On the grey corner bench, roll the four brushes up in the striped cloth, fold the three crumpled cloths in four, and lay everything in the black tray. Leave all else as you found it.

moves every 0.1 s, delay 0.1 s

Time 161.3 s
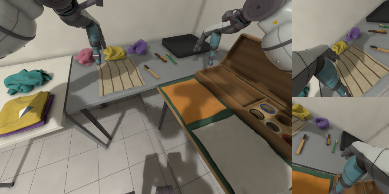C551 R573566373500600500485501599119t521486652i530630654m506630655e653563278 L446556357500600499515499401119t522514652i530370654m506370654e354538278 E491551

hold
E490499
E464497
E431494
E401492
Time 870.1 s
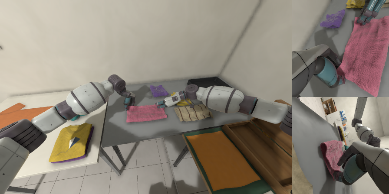C542 R529645384447575541421474445024t521536653i530580654m506580654e641574296 L462645378483595474449469419025t521464653i530419655m506419654e379590289 E490542

R518492509497499498500 L480494510503500498500
R516485507496500495500 L479488508505501497500
R511480504494502493500e502479505 L480483505506501496500
R507476502493503492500 L481478504507501496500
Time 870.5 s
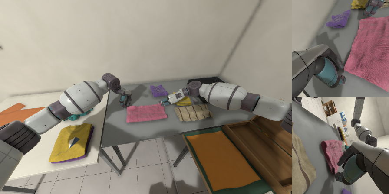C542 R536641387451579537420475446024t521536653i530580654m506580654e641569297 L454642382487597480448476418025t521464653i530419655m506419654e373589284 E490542

R504475501493503491500 L483477502507501496500
R499478499493503491500 L487477501507501495500
R494480498493504492500 L489477500506501496500
R486482494492504493500 L491477500505501496500
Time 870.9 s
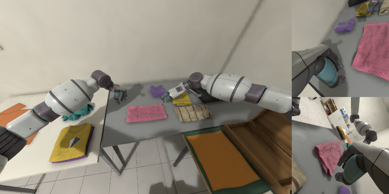C542 R537632387463588530414480452024t521536653i530580654m506580654e641562300 L448632384493599490445488417025t521464653i530419655m506419654e366587279 E490542

R480483491492505492500e493483512 L492477499505501496500e486492490
R474485488493505492500e491481514 L492477499506501496500
R471486486493504492500 L493477499506502496500
R470490486492504493500 L494479499505502496500
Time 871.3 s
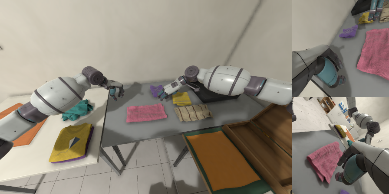C542 R530626383474593524410485460023t521536653i530580654m506580654e639556303 L445623384498600498444497417025t521464653i530419655m506419654e362584276 E490542

R472494487492505493500 L495482500505501496500
R474497489493505494500 L495483500505500497500
R475500489494504495500e486492514 L495483500504500497500
R475502489494504496500e485493514 L496483500503500497500
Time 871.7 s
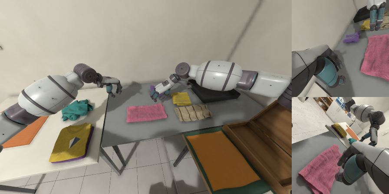C542 R519623377485598515406490468023t521536653i530580654m506580654e633552310 L443615384503600505443506418025t521464653i530419655m506419654e358583272 E490542

R475503489494504496500e484495514 L496485500503500498500
R475506490494504496500e483496514 L496486501503500498500
R475508490494504496500 L497487501503500497500
R478508491495503497500 L497488501503500498500
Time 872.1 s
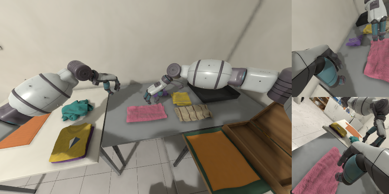C542 R508625372492599507404494474023t521536653i530580654m506580654e626550316 L441608385506599510443512419025t521464653i530419655m506419654e356582270 E490542

R482509492496502497500 L498491500502500498500
R486508494497502498500 L499493500502500499500
R490506496498502498500 L500496500502500499500
R495503497 L500498500
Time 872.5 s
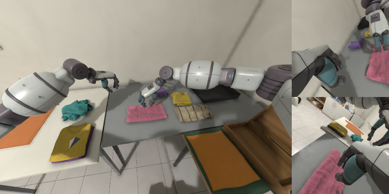C542 R501628369497600500402497478023t521536653i530580654m506580654e620550321 L441604385509599514443516419025t521464653i530419655m506419654e355582268 E490542

R498501499
R500500500
hold
hold
R499503500t500496500i500504500m500504500
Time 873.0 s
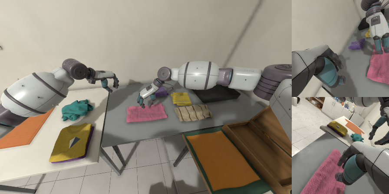C542 R499629368498600500402498479023t521536653i530580654m506580654e618550322 L440604385510598515443518420025t521464653i530419655m506419654e354582268 E490542

R499506501t500492500i500508500m500508500
R498510501500501500500t500490500i500510500m500510500e497501502
R498512501t500489500i500511500m500511500e497502502
R498513501500501501500t500489500i500511500m500511500e498504501
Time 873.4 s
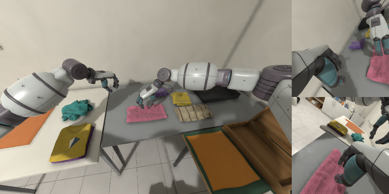C542 R499631368498600500402498480038t521529653i530587654m506588654e618551322 L440604385510598515443518419025t521464653i530419655m506419654e354582268 E490542

R498513501t500489500i500511500m500511500e497507501
R498513501t500491500i500508500m500508500
R498514500500501500500i500505500m500505500
R499514500
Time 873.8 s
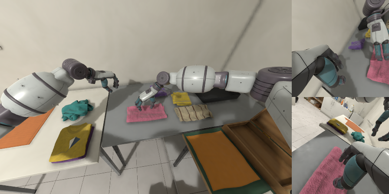C542 R498638369497600499402497481067t521515653i530602654m506602654e616554323 L440604385510598515443518420025t521464653i530419655m506419654e354582268 E490542

R499514501
R499514501
R499514500
R499511500
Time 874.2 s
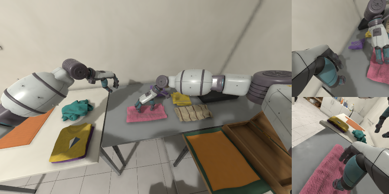C542 R497643369497600499402497481069t521513653i530603654m506603654e615557323 L440604385510598515443518419025t521464653i530419655m506419654e354582268 E490542

R500510500e498502501
R500507500
R500505500
R500503500
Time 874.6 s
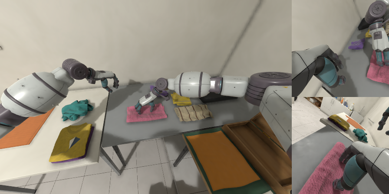C542 R497647369497600499402497481069t521513653i530603654m506603654e614558323 L440604385510598515443518419025t521464653i530419655m506419654e354582268 E490542

hold
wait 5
R500501500
R500503500
R499504500
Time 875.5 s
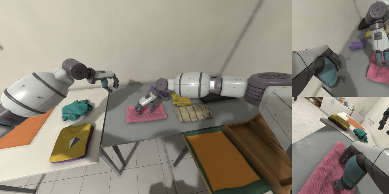C542 R497648369497600500402497481069t521513653i530603654m506603654e614559323 L440604385510598515443518420025t521464653i530419655m506419654e354582268 E490542

R499504500
R500504500
R500504500
R500504500
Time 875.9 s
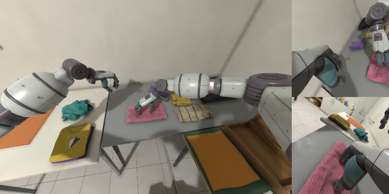C542 R497649369497600500402497481070t521513653i530603654m506603654e614560323 L440604385510598515443518420025t521464653i530419655m506419654e354582268 E490542

hold
hold
hold
Rt500505500i500496500m500497500
Rt500507500i500495500m500495500
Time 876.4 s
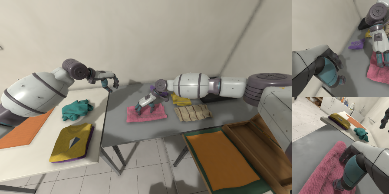C542 R497650369498600500402498481070t521513653i530603654m506603654e614559324 L440604385510598515443518420025t521464653i530419655m506419654e354582268 E490542

Rt500506500i500495500
Rt500505500i500495500m500495500
Rt500505500i500495500m500495500
Ri500495500m500495500
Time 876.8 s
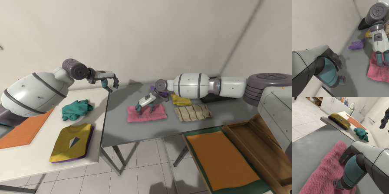C542 R497650369498600500402498481059t521516653i530596654m506596654e614559324 L440604385510598515443518420025t521464653i530419655m506419654e354582268 E490542

Ri500495500m500495500
Rt500505500i500495500m500495500
Ri500495500m500495500
Rt501505500i500495500m500495500
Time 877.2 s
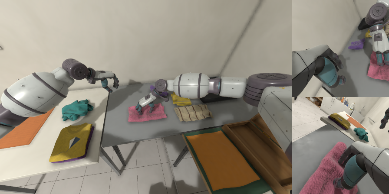C542 R497650369498600500402498481052t521518653i530591654m506591654e614559324 L440604385510598515443518420025t521464653i530419655m506419654e354582268 E490542

Rt501505500i500495500m500495500
Rt501506500i500495500m500495500
Ri500495500m500495500
Rt500506500i500495500m500495500
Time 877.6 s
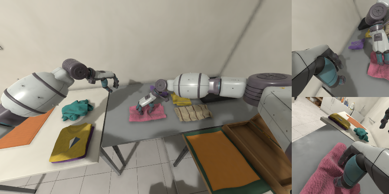C542 R497650369498600500402498481043t521521653i530585655m506585654e614559324 L440604385510598515443518420025t521464653i530419655m506419654e354582268 E490542

Rt500506500i500495500m500495500
Rt500506500i500495500m500495500
Rt500507500i500495500m500495500
Rt501507500i500494500m500495500
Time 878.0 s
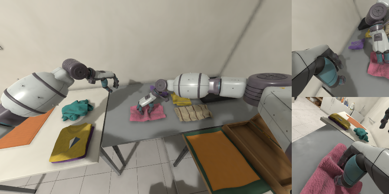C542 R497649369498600500402498481033t521525653i530579655m506579654e614559324 L440604385510598515443518420025t521464653i530419655m506419654e354582268 E490542

Rt501507500i500494500m500495500
Rt501507500i500494500m500495500
Rt500507500i500493500m500495500
Rt500508500i500493500m500495500
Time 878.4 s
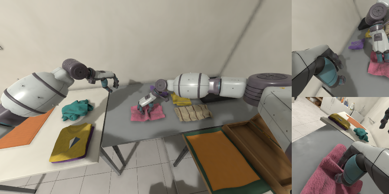C542 R497649369497600500402497481021t521531654i530573655m506573655e614560323 L440604385510598515443518420025t521464653i530419655m506419654e354582268 E490542

Rt500508499i500493499m500495500
Rt500505499i500492499m500494500
Rt500503499i500492499m500494500
Rm500494500
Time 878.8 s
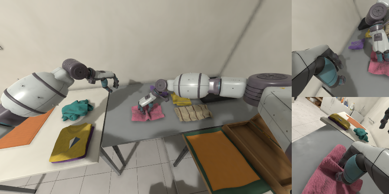C542 R497649369497600500402497481011t521536654i530566656m506567655e614560323 L440604385510598515443518420025t521464653i530419655m506419654e354582268 E490542

R501504500t501504500i500497499m500498499
Rt502517496i499489496m500495497
Rt503530491i498481492m501491495
Rt504538485i498475488m501487493
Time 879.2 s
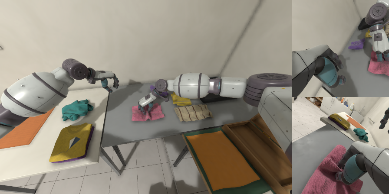C542 R497649369497600500402497481005t521538653i530562655m506564655e614560323 L440604385510598515443518420025t521464653i530419655m506419654e354582268 E490542

Rt504538485
hold
Rm502487494
Ri498476488
Rt504538485
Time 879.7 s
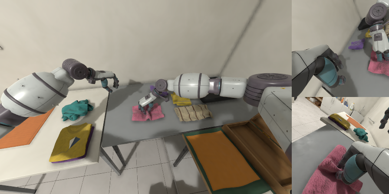C542 R497649369497600500402497481004t521539653i530562655m506564655e614560323 L440604385510598515443518420025t521464653i530419655m506419654e354582268 E490542

hold
hold
Rt504538485
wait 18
R500498500499500501500 L500500500
R501491500499500502500 L500500499
R502482500499500503500m501487493 L499499497
R503474501499500504500 L499499494499499500500
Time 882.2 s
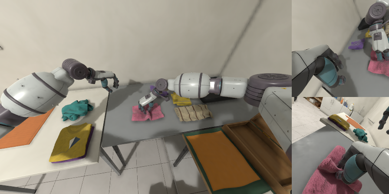C542 R497648369496600499402496481003t521539653i530562655m506563655e615559323 L441604385510598515443518420025t521464653i530419655m506419654e354582267 E490542

R503471501499500504500e510491495 L499499492
R503472501499501504500e510490495 L500499492500498500500
R503471503498502505500e510494494 L500498491500498500500
R504471505498503506500e512495492 L500498490499498501500
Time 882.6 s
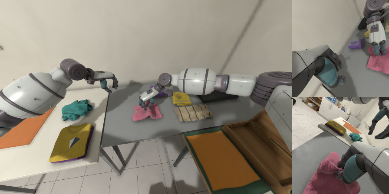C542 R498635370490599498402489483003t522539653i530562655m507564655e620556320 L440603381510599514445517418025t521464653i530419655m506419654e352581265 E490542

R504471506499503506500e511495493 L500498488498498501500
R505471507499503506500e511495493 L500499486498497501500
R505473508499504506500 L500498486
R505474509499504506500 L500497487499498500500
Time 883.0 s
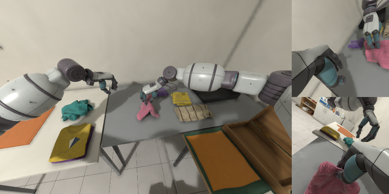C542 R499623372482598497403482487003t521539653i530562655m507564655e624554317 L440602376508599513448515416025t521464653i530419655m506419654e351580263 E490542

R506478508499506506500 L500499488499498500500
R507481508500508505500 L500500490499498501500
R509483509500511503500e514490489 L500499491499498501500
R510483509500514502500e514486489 L500498491499498500500
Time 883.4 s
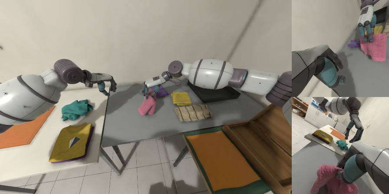C542 R502612376473596499404473498003t521540653i530562655m507564655e630551312 L440601371507599512450514414025t521464653i530419655m506419654e349579260 E490542

R511484509500515502500e516486487 L499499492499498500500
R513486510501515502500 L499500492499498500500
R515485511501515502500 L500499493499498501500
R516486511501514502500 L500499493499498501500
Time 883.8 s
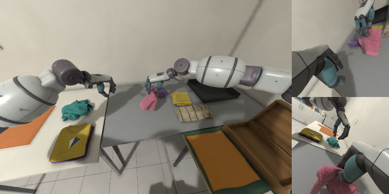C542 R506607380471596505406471516003t520540653i530562655m507564655e635547309 L440601368506599511453513413025t521464653i530419655m506419654e348579259 E490542

R517487511501514502500 L500499493
R518489510500515502500 L499499493499498500500
R518489509501515501500e514483485 L499500493
R518491508501515501500e511483487 L500499493499498500500e497495497
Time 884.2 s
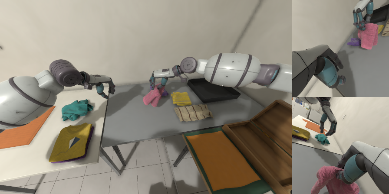C542 R513601385470595511412468536003t519540653i530562655m507565656e641543303 L439600365505599510455511411025t521464653i530419655m506419654e347579257 E490542

R518492508501515501500e511487487 L500499493
R518493507500514502500e509489488 L499498494500498501500
R518495506500514501500 L499501493499498501500
R518493506501515500500 L500498494
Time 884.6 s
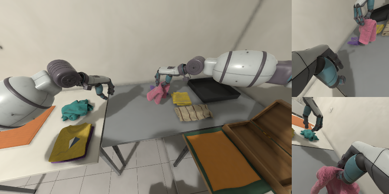C542 R522597389472594519424466555003t518540653i530561655m507565656e646536296 L439600362504599510458511410025t521464653i530419655m506419654e345577255 E490542

R519497504500515499500 L500501492499499500500
R518495505500515500500 L499499493500498500500
R519495506500516500500 L499499494500498500500
R519496505500515500500 L500499493499498500500
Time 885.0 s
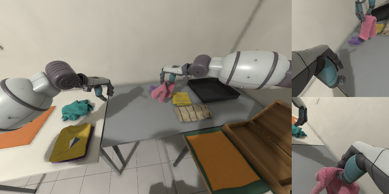C542 R529596391476594524436466569003t517540653i530561654m507565656e649536292 L439600359504599509459510409025t521464653i530419655m506419654e345577254 E490542

R519496505500515500500 L500499493
R520497505500515500500 L500499494500499500500
R520497505500515499500 L499500494500498500500
R520496505501515499500e502499496 L499499493
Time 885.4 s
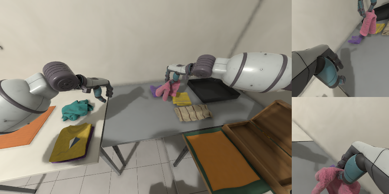C542 R539594394483594529455466583003t516540653i530561654m507566656e652539288 L439600356504600509462510408025t521464653i530419655m506419654e344577252 E490542

R520498504501515500500 L499499493499498500500
R521498504500515500500m499484492 L500499494
R519500504499513499500 L500500494
R516499504500511499500 L500500495500499501500
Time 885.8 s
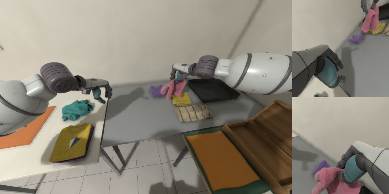C542 R547593396488594532471466590002t515540652i530560654m506566656e653540286 L438599354504600508464509407025t521464653i530419655m506419654e343577251 E490542

R512500502500508499500t510537486 L500500497
R508500501500506499500 L500500498500499500500
R504500501
R501500500500501500500
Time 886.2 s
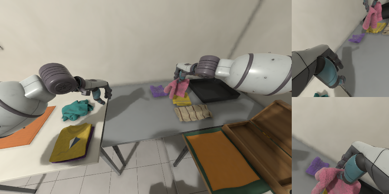C542 R552593397493594533483467593001t515540653i530560654m502564655e654540286 L438599352503600508465509407025t521464653i530419655m506419654e343576250 E490542

L500500500
hold
hold
hold
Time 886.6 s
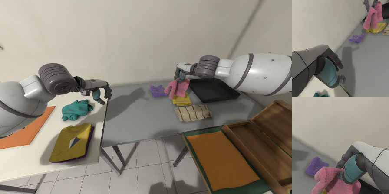C542 R553593397494594533484466593001t515540653i530560654m502564656e654540286 L438599352503600508465509407025t521464653i530419655m506419654e343576250 E490542

hold
hold
hold
hold
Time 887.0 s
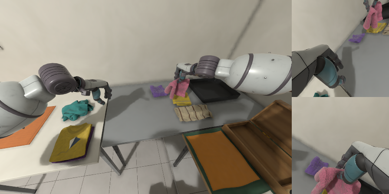C542 R553593397494594533483467593001t515540653i530560654m502564656e654540286 L438599352503600508465509407025t521464653i530419655m506419654e343576250 E490542

hold
hold
R500497500 L500498500
R500489501501501500500e500509499 L500490500e505504501
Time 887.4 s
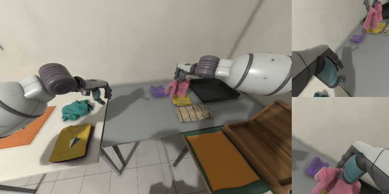C542 R553593397494594533483467593001t515540653i530560654m502564656e654540286 L438599352503600508465509407025t521464653i530419655m506419654e343576250 E490542

R500477501e500512497 L500480500501500500500e509502500
R500470501501500500500e499509495 L500472500e510496499
R501469499e498507495 L500469500e511491500
R501474499e497504495 L500471500e510489499
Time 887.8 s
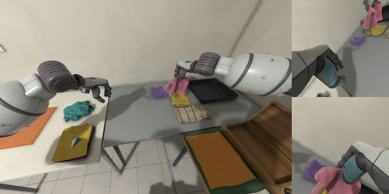C542 R552589400494594534484465592001t515541653i530560654m502564656e652551287 L438597355503600509465510407025t521464653i530419655m506419654e346582253 E490542

R501479500e496499495 L500477500e509486497
R500482500e495499495 L500481500e509486495
R499485500e493503495 L500484500e510488493
R500494500499501500500e491507494 Le511491490
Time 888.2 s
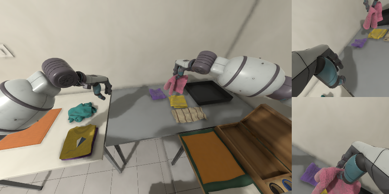C542 R551591405494594534484465592001t515541653i530560654m502564656e650561291 L437598360503600509465510407025t521464653i530419655m506419654e348588258 E490542

R500505500e492516495 L500504499499500500500e510501493
R500508500499500500500e495515498 L500507500e505506497
L500506500499500500500
hold
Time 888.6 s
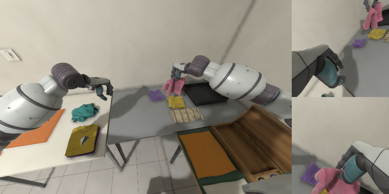C542 R550599411494594532484467593001t515541653i530560654m502564656e646573295 L436605365503600508465508407025t521464653i530419655m506419654e351595260 E490542

hold
hold
R500499499
B503501496
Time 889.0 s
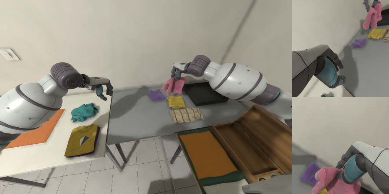C542 R550598410494594533484466593001t515541653i530560654m502564656e646573294 L436604365503600508465509407025t521464653i530419655m506419654e351594260 E490542

B512502486
B525503471
B538504457
Rt510537486 B550505444
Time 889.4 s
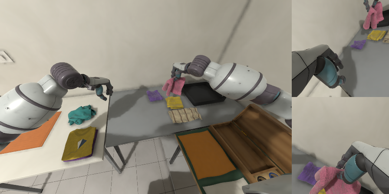C542 R550597411494594534484466593001t515541653i530560654m502564656e647573296 L436603366503600509465509407025t521464653i530419655m506419654e351595267 E490542

B558506435
B563506429
Rm505484492 B564506428
B562506429
